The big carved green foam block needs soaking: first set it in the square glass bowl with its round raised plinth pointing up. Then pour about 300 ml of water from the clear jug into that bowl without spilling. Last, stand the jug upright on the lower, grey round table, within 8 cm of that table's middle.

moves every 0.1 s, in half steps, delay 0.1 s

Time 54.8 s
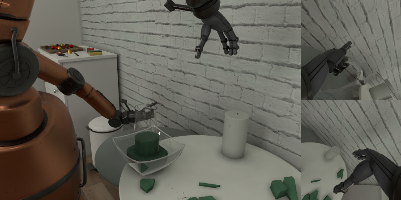C520 R543525404501600500584499555081t512482599i517597600m503598601r489598598e459449360 L508610514575470440434482427000t554420567i518470551m504465546r489464544e414567494

Li501496507m501499508r501501508
Li501486525m501492529r501495528
Li501467535m500469545r500477541
Li503466530m499464539r499470536
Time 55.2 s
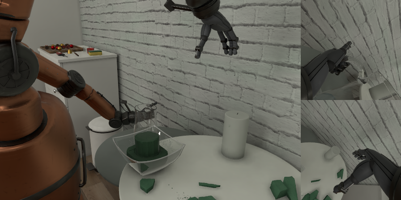C520 R543526404501600500584499555081t512482599i517597600m503598601r489598598e459449360 L508611514574469440434483427000t554419567i516465565m506465563r491466560e415569492

Li502473513m499470521
Li500487504r499486506
Lm500495501r499494502
L498500501
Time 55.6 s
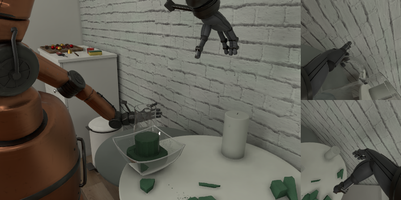C520 R543525404501600500584499555081t512482599i517597600m503598601r489598598e459449360 L508611514574469440434482427000t554419567i520434587m504431593r489437588e415569492

L487500509
L476500521r500499500
L463498534
L455492543
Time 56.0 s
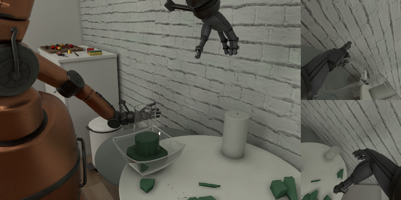C520 R543525404501600500584499555081t512482599i517597600m503598601r489598598e459449360 L505611517574469441434482427000t554419567i520433588m504430594r489434589e412569494

L455470541
L461448534
L472438524e451434558
L482438514
